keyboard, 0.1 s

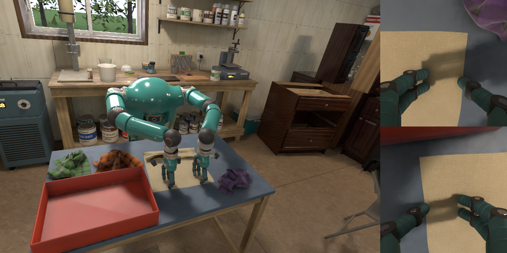R -27 667 728, -1 100 3, -34 -3 94, 42, tips 0 -30 146, 12 29 147, -12 29 147. L 118 671 778, -1 100 3, 33 3 -94, 41, tips 0 30 145, 12 -29 147, -12 -29 146. Base. Camera 689, 5 46 89, 99 -11 0

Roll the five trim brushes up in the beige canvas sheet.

R> x1
